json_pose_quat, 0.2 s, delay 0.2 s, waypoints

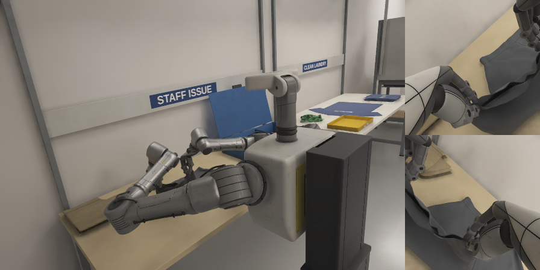R 681 -47 949, -8 -1 -100, 99 14 -9, 0, tips 19 51 131, 27 60 135, 6 58 134, -11 54 131. L 680 146 950, -9 1 -100, -99 14 9, 0, tips 18 -49 131, 24 -63 136, 6 -61 135, -12 -56 132. Base. Camera -383 705 1549, 74 -61 -29, -66 -75 -11
{"right": {"position": [0.681, -0.047, 0.949], "rotation": [0.027, -0.654, -0.755, 0.033], "gripper": 0.000, "thumb": [0.019, 0.051, 0.131], "index": [0.027, 0.060, 0.135], "middle": [0.006, 0.058, 0.134], "ring": [-0.011, 0.054, 0.131]}, "left": {"position": [0.680, 0.146, 0.950], "rotation": [0.030, 0.654, -0.755, -0.032], "gripper": 0.000, "thumb": [0.018, -0.049, 0.131], "index": [0.024, -0.063, 0.136], "middle": [0.006, -0.061, 0.135], "ring": [-0.012, -0.056, 0.132]}, "base": [0.000, 0.000, 0.000]}

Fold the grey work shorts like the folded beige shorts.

{"right": {"position": [0.723, -0.045, 0.939], "rotation": [0.009, -0.654, -0.756, 0.010], "thumb": [0.020, 0.068, 0.123], "index": [0.023, 0.045, 0.128], "middle": [0.006, 0.052, 0.131], "ring": [-0.011, 0.055, 0.131]}, "left": {"position": [0.722, 0.149, 0.940], "rotation": [0.009, 0.655, -0.755, -0.012], "thumb": [0.019, -0.068, 0.123], "index": [0.022, -0.047, 0.129], "middle": [0.006, -0.054, 0.131], "ring": [-0.012, -0.057, 0.132]}}
